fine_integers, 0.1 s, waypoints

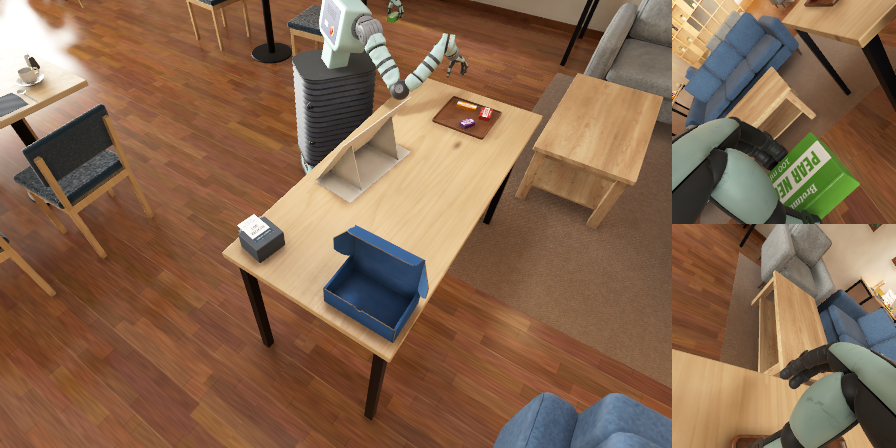R 464 -439 129, -1 1 -100, 100 4 -1, 68, tips 12 -1 105, 18 79 105, 3 80 105. L 428 206 154, 0 0 -100, -64 76 0, 43, tips 12 -5 104, 18 -60 105, 3 -61 105. Base. Camera -711 -2042 1195, 21 62 -76, 94 -33 -1
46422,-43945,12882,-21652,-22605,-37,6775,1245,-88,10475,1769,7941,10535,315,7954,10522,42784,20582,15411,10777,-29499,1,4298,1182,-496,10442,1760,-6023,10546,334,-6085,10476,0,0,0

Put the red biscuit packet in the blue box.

47231,-48340,12447,-23454,-20903,26,6796,1260,-146,10476,1767,7943,10532,317,7975,10523,42773,20583,15494,10778,-29504,9,2847,1230,-2211,10344,1770,-4974,10250,349,-5523,10310,11,24,14
